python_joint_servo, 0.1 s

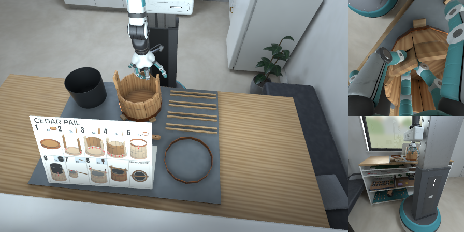R joints 1 31 131 3 19 12, 433 -2 964, -2 2 -100, 96 -27 -3, 8, tips 0 -12 146, 89 -29 145, 8 10 146, -7 10 146, -98 -32 141. Torso joints 841. Base. Camera 1164 150 1704, -56 -1 -83, -3 100 2
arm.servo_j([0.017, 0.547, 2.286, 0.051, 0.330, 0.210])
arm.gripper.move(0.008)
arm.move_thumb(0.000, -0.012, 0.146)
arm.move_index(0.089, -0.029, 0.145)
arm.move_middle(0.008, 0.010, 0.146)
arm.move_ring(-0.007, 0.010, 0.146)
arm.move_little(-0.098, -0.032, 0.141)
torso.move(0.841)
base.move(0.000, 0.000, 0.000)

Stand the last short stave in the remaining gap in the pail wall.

arm.servo_j([0.017, 0.568, 2.281, 0.054, 0.312, 0.207])
arm.gripper.move(0.000)
arm.move_thumb(0.000, 0.007, 0.134)
arm.move_middle(0.005, -0.003, 0.139)
arm.move_ring(-0.005, -0.004, 0.139)
arm.move_little(-0.100, -0.033, 0.141)
